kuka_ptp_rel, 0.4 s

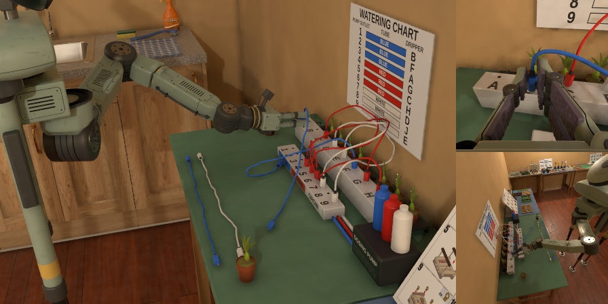R joints -61 106 110 117 1 -48 67, 896 46 111, 98 -5 -20, -5 -100 0, 13. Torso joints 603. Base. Camera 133 -1215 720, 34 83 -44, 91 -41 -6

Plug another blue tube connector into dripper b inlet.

PTP_REL {A1 5.14, A2 -1.70, A3 0.67, A4 -9.01, A5 -1.02, A6 3.67, A7 0.83}
GRIP(0.3)
